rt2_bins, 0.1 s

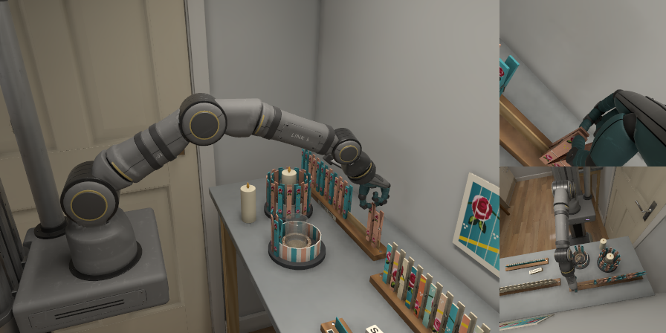R 691 -40 113, 0 0 -100, 100 0 0, 1, tips 14 29 90, 15 48 91, 6 38 53. Base. Camera 155 -752 634, 27 86 -43, 95 -31 -2

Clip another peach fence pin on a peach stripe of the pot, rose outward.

0 127 128 139 128 128 129 255 128 128 128 128 128 128 128 128 128 128 128 128
